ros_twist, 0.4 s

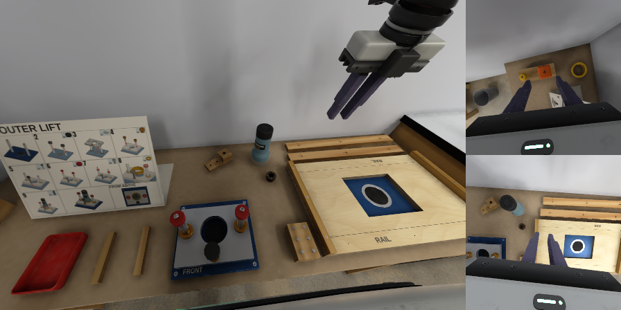R 465 -310 301, 21 -2 -98, -9 -100 0, 24. L 404 722 278, 2 22 -97, 100 -8 0, 66. Base. Head -6 47. Camera 149 -8 514, 68 -7 -73, -10 -99 0

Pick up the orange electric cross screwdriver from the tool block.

right_twist: {linear: {x: 0.000, y: 0.000, z: 0.000}, angular: {x: 0.00, y: 0.00, z: 0.00}}
right_gripper: {position: 0.024}
left_twist: {linear: {x: 0.009, y: 0.066, z: -0.039}, angular: {x: 0.02, y: -0.01, z: 0.15}}
left_gripper: {position: 0.066}
cmd_vel: {linear: {x: 0.000, y: 0.000}, angular: {z: 0.000}}
head: {pan: 0.00, tilt: 0.00}
